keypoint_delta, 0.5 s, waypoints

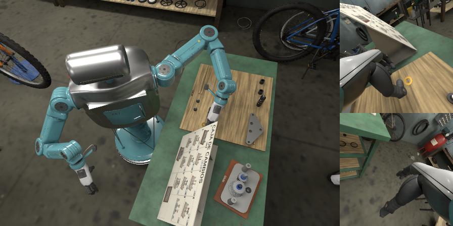R -435 1009 209, -3 100 9, 26 10 -96, 96, tips 15 -12 123, 21 106 124, 4 106 125. L 144 964 491, -21 98 5, 25 0 97, 22, tips 17 -21 106, 17 -73 108, 6 -43 74. Base. Camera 1026, -5 87 49, 100 6 0

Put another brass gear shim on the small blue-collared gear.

R500500500500500500500499500 L490557504501499496501499505t500500500i500500500m500500500 B500500500
